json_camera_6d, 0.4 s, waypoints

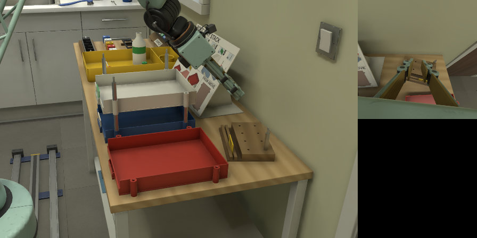R 178 -94 1259, 66 61 43, 15 45 -88, 29. Base. Camera 668, 2 -90 -44
{"arm": {"position": [0.178, -0.094, 1.259], "rotation": [0.731, -0.651, -0.203, 0.155, 0.448, -0.880], "gripper": 0.029}, "base": [0.000, 0.000, 0.000]}

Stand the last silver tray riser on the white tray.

{"arm": {"position": [0.247, -0.006, 1.202], "rotation": [0.737, -0.615, -0.281, 0.032, 0.446, -0.894], "gripper": 0.029}, "base": [0.000, 0.000, 0.000]}
